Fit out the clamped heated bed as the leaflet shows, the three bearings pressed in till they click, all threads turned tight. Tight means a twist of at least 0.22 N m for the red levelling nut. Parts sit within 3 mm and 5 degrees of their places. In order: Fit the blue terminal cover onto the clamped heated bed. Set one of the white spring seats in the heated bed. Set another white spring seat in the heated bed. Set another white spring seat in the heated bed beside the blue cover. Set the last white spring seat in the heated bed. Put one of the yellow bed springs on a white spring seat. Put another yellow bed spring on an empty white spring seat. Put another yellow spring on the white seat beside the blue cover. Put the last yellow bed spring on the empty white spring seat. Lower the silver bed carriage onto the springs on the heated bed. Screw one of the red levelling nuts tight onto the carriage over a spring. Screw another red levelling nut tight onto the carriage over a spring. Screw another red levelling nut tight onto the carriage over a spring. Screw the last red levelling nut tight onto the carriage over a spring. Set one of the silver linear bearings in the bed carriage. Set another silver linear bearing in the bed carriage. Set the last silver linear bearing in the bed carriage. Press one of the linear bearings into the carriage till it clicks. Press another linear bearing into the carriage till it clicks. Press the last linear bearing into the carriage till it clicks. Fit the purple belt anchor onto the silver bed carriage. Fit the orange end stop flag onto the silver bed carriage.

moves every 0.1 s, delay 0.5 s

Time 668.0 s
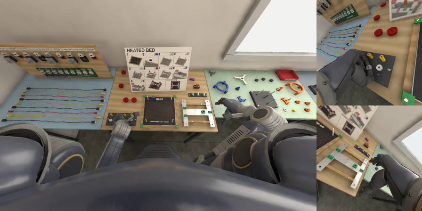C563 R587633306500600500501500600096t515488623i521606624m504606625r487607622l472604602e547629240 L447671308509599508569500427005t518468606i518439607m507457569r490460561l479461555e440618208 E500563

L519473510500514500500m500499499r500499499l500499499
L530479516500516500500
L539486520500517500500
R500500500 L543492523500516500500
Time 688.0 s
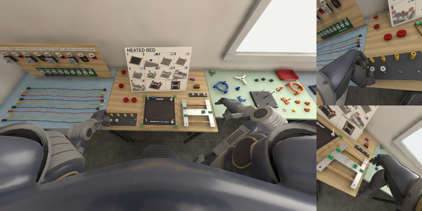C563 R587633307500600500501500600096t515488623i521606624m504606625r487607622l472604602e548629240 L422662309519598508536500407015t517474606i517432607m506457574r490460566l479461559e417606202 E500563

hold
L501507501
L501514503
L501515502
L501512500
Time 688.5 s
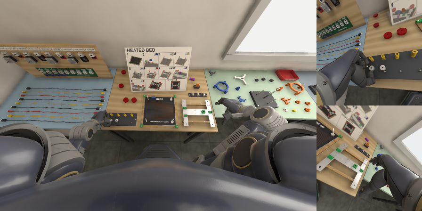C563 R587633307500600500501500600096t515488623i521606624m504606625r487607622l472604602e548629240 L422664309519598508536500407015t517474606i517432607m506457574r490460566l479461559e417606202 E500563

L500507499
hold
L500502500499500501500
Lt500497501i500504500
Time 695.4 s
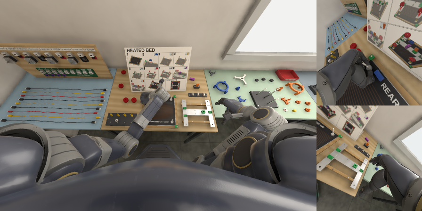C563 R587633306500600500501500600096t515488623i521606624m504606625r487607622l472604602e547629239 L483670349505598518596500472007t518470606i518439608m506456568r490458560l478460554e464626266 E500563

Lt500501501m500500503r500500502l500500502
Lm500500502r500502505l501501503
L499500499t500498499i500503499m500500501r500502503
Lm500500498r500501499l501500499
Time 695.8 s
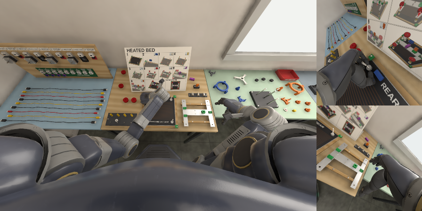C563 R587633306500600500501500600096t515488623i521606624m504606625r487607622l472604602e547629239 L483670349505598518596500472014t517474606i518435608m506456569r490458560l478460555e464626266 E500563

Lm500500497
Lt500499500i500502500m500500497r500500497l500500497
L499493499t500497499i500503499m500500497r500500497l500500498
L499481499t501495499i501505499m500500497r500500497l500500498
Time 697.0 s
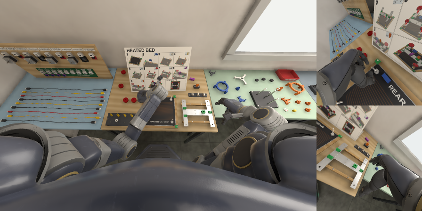C563 R587633306500600500501500600096t515488623i521606624m504606625r487607622l472604602e547629239 L479659345506598518595500470013t517473606i518433607m506457573r490459564l479461558e462627264 E500563

L459502467500502500500
L460502466500502500500
L461503467500503501500e473483455
L462504469500503501500e475479456
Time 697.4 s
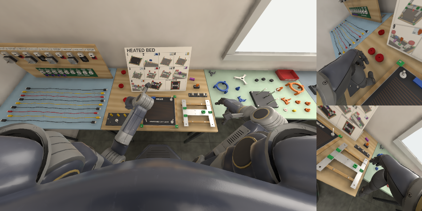C563 R587633306500600500501500600096t515488623i521606624m504606625r487607622l472604602e547629239 L462658332507598518594500465014t517474606i517433608m506457574r490459566l478461560e450630249 E500563

L470506476500502500500e482481465
L483508485e491488479
L494510493e496495491
L498510498
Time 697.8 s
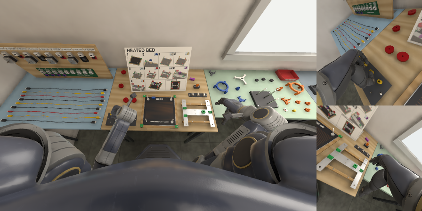C563 R587633306500600500501500600096t515488623i521606624m504606625r487607622l472604602e547629239 L444659318508598518592500462014t517474606i517433608m506457574r490460566l478461560e437627228 E500563

L500506500
L500502500
hold
hold
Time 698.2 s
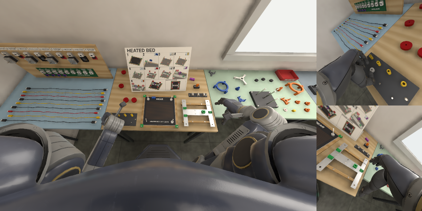C563 R587633307500600500501500600096t515488623i521606624m504606625r487607622l472604602e548629240 L433662309508598518591500459014t517474606i517433608m506457574r490460566l478461560e430619214 E500563

hold
hold
L500507500
L500514500500501500500
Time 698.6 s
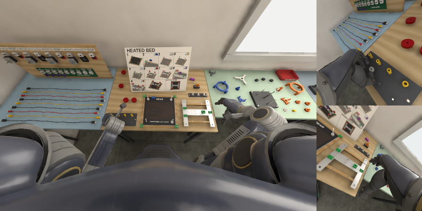C563 R587633307500600500501500600096t515488623i521606624m504606625r487607622l472604602e547629239 L432665309508598518591500459014t517474606i517433608m506457574r490460566l478461560e429619213 E500563

L500515500
L500513499
L500507499
hold
Lt500496501i500505501
hold
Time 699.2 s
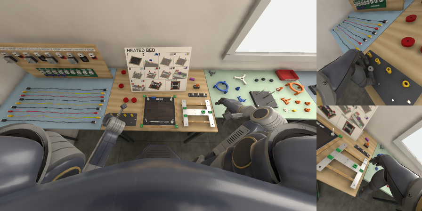C563 R587633307500600500501500600096t515488623i521606624m504606625r487607622l472604602e547629239 L432667309508598518591500459014t517474606i517433608m506457574r490460566l478461560e429619213 E500563

Li500505500
L500502499500500500500t501497500i501505500
Li500505500
Lt500497500i500505500
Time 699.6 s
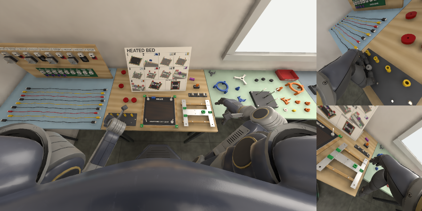C563 R587633307500600500501500600096t515488623i521606624m504606625r487607622l472604602e547629240 L432671309508598518591500459014t517474606i518433607m506457574r490460566l478461560e429619213 E500563

Lt500501500i500501499
Lt500498499i501502498m500500498r500500498l501500498
L500502499m500500497r500500497
Lt500497499i501504499m500500497l501500497
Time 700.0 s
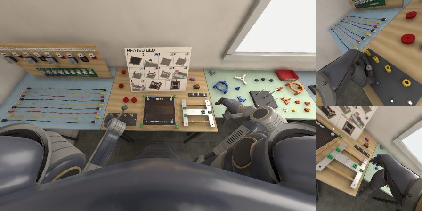C563 R587633307500600500501500600096t515488623i521606624m504606625r487607622l472604602e547629240 L432671309508598518591500459007t518470606i518439608m506457574r490460566l478461560e429619213 E500563

Li500504499m500500497r500500497
Lm500500497r500500497l500500498
hold
L500499499m500500497r500500497l500500498
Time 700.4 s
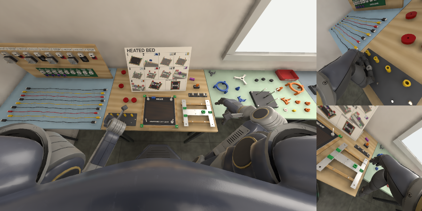C563 R587633307500600500501500600096t515488623i521606624m504606625r487607622l472604602e547629239 L432671309508598518591500459005t518469605i519440607m506457573r490460565l479461559e429619213 E500563

L500494499
L505487499500504500500t500499499m500500497r499499498l500499498
L515480499500509500500t499500500i501503499m500499499
L528478498500513500500m500499500r499499500l500499500
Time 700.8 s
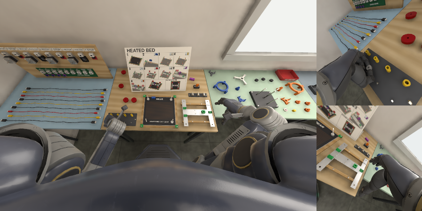C563 R587633307500600500501500600096t515488623i521606624m504606625r487607622l472604602e547629240 L432671309508598518591500459005t518468606i518440607m506457569r491460561l479461556e429619213 E500563

L538480498500516500500m500500502r500499501
L546483498500518500500t500499499e489502510
L550485498500518500500e491505516
L551485498500518500500e497508519
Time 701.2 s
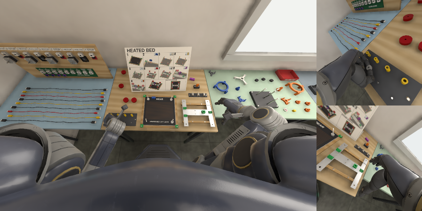C563 R587633306500600500501500600096t515488623i521606624m504606625r487607622l472604602e548629239 L434667309509598518589500455005t518468606i518440608m506457566r490459559l479460554e429618213 E500563

L551485498500518499500e502511521
L548487498500518499500
L542489498500517500500
L532494498500513500500
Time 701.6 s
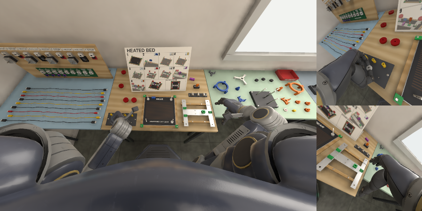C563 R587633307500600500501500600096t515488623i521606624m504606625r487607622l472604602e547629240 L452659308513598515575500434005t517469606i519440608m506456567r490458559l478459554e425618215 E500563

L520501499
L510506499
L504508499
L500507499
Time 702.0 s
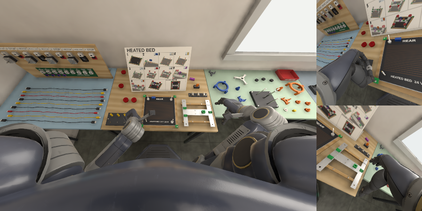C563 R587633307500600500501500600096t515488623i521606624m504606625r487607622l472604602e547629240 L474652307517598511554500416005t517468606i519440608m506456567r490458560l478459554e425622224 E500563

hold
hold
hold
hold
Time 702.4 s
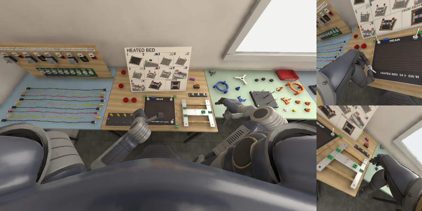C563 R587633307500600500501500600096t515488623i521606624m504606625r487607622l472604602e547629240 L482653307517598509547500412005t517468606i519440608m506456567r490458560l478459554e428625229 E500563

hold
L500500500
L499500500500500499500
L499501500499500499500
L499501500
L499502500t501499500r500500501l501501501
L500503499
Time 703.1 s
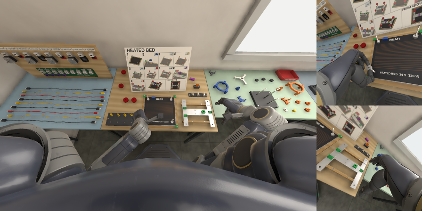C563 R587633307500600500501500600096t515488623i521606624m504606625r487607622l472604602e547629240 L482655307517598509547500412005t517468606i519440608m506456567r490458560l478459554e427624228 E500563

L500504499
L500505499
hold
hold
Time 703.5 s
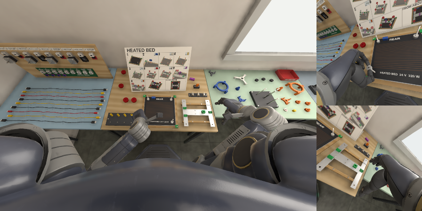C563 R587633307500600500501500600096t515488623i521606624m504606625r487607622l472604602e547629240 L482655307518598508547499412005t517468606i519440608m506456567r490458560l478459554e428624228 E500563

hold
L500500499
hold
hold
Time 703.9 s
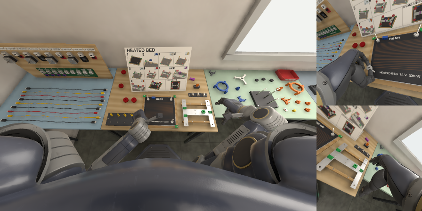C563 R587633307500600500501500600096t515488623i521606624m504606625r487607622l472604602e547629240 L482657307518598508547499412005t518468607i519440608m506456567r490459560l479460555e427624228 E500563

L500510499
L500521499
L500524499
L500522499
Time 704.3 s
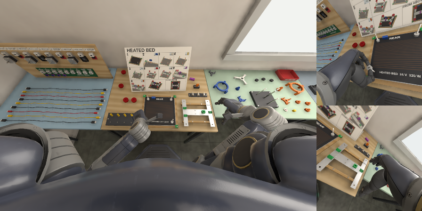C563 R587633307500600500501500600096t515488623i521606624m504606625r487607622l472604602e547629240 L482657307518598508547499412005t518468607i519440608m506456567r490459560l479460555e427624228 E500563

L500516499
L500509499i500502499
L500504499i500501500
Lt500501500i500499500
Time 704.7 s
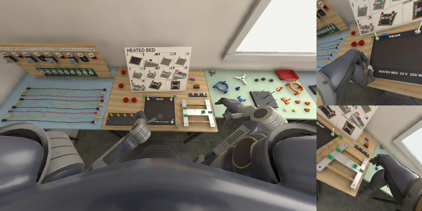C563 R587633307500600500501500600096t515488623i521606624m504606625r487607622l472604602e547629240 L482662307518598508547499412005t518468607i519440608m506456567r490459560l479460555e427624227 E500563

Lt500503500i500498500
Lt500504500i500497500
Lt500505500i500496500
Lt499503500i499493500m500500503r500500502l500500502
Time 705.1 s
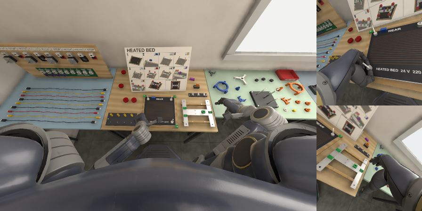C563 R587633307500600500501500600096t515488623i521606624m504606625r487607622l472604602e547629240 L482669307518598508547499412005t518468607i519440608m506456567r490459560l479460555e426623226 E500563

Li498493500m500500505r500502503l500501502
Li498494499m500500505r500502503l500501503
Lr500501503l500500502
Li500499500m500500502l500500502
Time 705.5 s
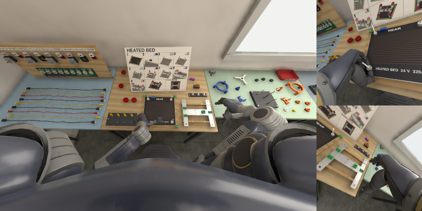C563 R587633307500600500501500600096t515488623i521606624m504606625r487607622l472604602e547629240 L482670307518598508547499412009t518471607i519438608m506456567r490459560l479460555e426623226 E500563

Li500502501
Lr500500501
Lt500499500i500501500
Lt500497499i500502499m500500499r500499499l501500499
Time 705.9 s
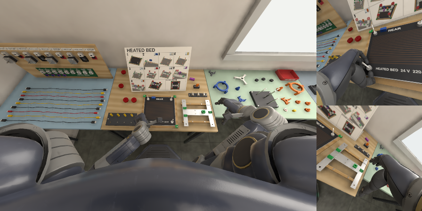C563 R587633307500600500501500600096t515488623i521606624m504606625r487607622l472604602e547629240 L482670307518598508547499412015t517474607i517431608m506457572r490460563l479461557e426623226 E500563

Lt500501500i500501500m500500501r500499500l501500500
Lt500501500m500500501r500500501
L499493499l500500501
L499482499
L497471500499499501500
L494463500498497504500
L487458500496495507500
L478456501495493510500
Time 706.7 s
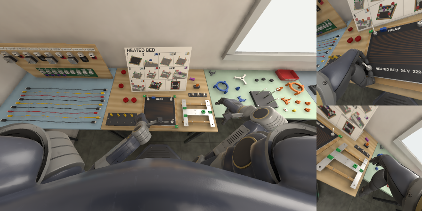C563 R587633307500600500501500600096t515488623i521606624m504606625r487607622l472604602e547629240 L482670307518598508547499412014t517474606i517432608m506457574r490460566l479461559e426623226 E500563

L476461501495493510500
L480470500496494508500
L486480499497496505500
hold
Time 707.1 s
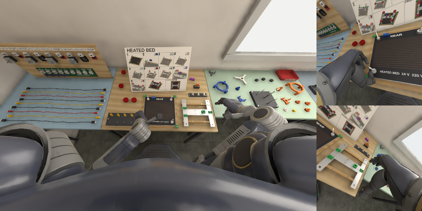C563 R587633307500600500501500600096t515488623i521606624m504606625r487607622l472604602e547629240 L480658307516599507549499413015t517474606i517432608m506457575r490460566l479461560e428625228 E500563

L498498499
hold
hold
Lt500501501i500499502
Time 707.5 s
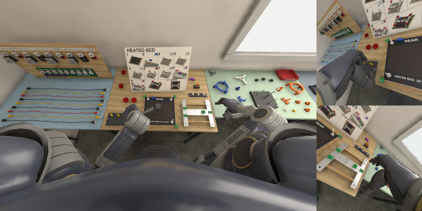C563 R587633306500600500501500600096t515488623i521606624m504606625r487607622l472604602e547629239 L472643307503600502557500418015t517474606i517432608m506457575r490460566l479461560e437628235 E500563

Lt501506508i499492510
Lt501516516i498478516
Lt498530516i498470513
Lt497530508i500476505
Lt498519501
Li500496499
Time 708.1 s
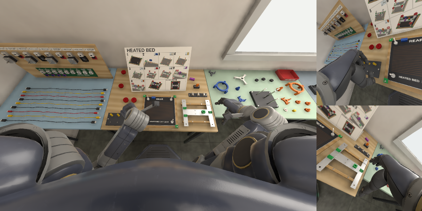C563 R587633306500600500501500600096t515488623i521606624m504606625r487607622l472604602e547629240 L469639307500600500559500419015t517474606i517432608m506457575r490460566l479461560e438628237 E500563

Lt500504499i500497499
Li500497499
hold
hold
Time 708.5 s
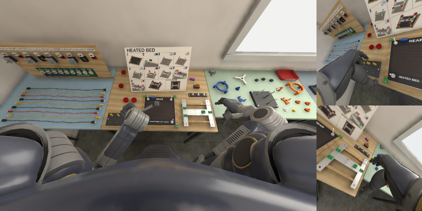C563 R587633307500600500501500600096t515488623i521606624m504606625r487607622l472604602e547629240 L469639307500600500559500419060t516503625i515400625m506457575r490460566l479461560e438628237 E500563

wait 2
Lt500494501i500513502
Lt500488501i500518502
Lt500487501i500516501
Lt500487500i500512500
Lt500488500i500512500
Lt500487500i500512500
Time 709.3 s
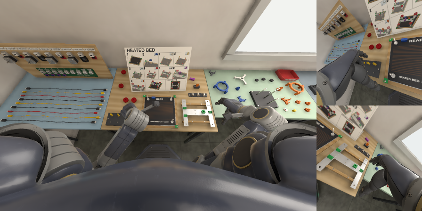C563 R587633307500600500501500600096t515488623i521606624m504606625r487607622l472604602e547629240 L469639307500600500559500419072t515512623i515394623m506457575r490460566l479461560e438628237 E500563

Lt500488500i500512500
Lt500489500i500510500
Lt500491500i500505500
Lt500491500i500504500
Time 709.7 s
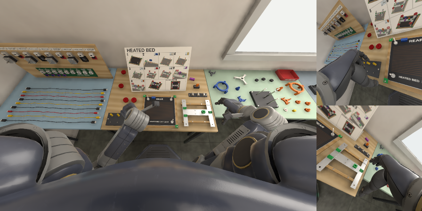C563 R587633307500600500501500600096t515488623i521606624m504606625r487607622l472604602e547629240 L469639307500600500559500419047t516498624i515414625m506457575r490460566l479461560e438628237 E500563

Lt500494499i501510498m500500499r500500499l500500499
Lt499500500i500502500r499500500l501500500
Lt500495499i500505499l501500500
Lt501482495i502514495m500500498r500499498l500499498
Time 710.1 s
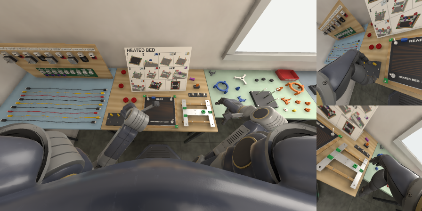C563 R587633306500600500501500600096t515488623i521606624m504606625r487607622l472604602e547629240 L469639307500600500559500419025t516483624i515429626m506457575r490460566l479461560e438628237 E500563

Lt500499500i499497500m500500501r501500500l500500501
Ll500500501
Li498489503r500500501
hold
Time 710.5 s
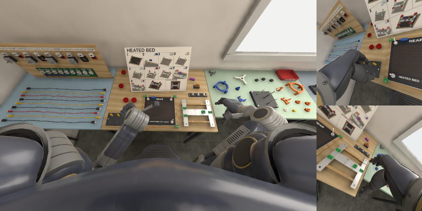C563 R587633306500600500501500600096t515488623i521606624m504606625r487607622l472604602e547629240 L469639307500600500559500419013t515475624i516437625m506457574r490460566l479461559e438628237 E500563

hold
hold
L499501500
L495504503500499500500
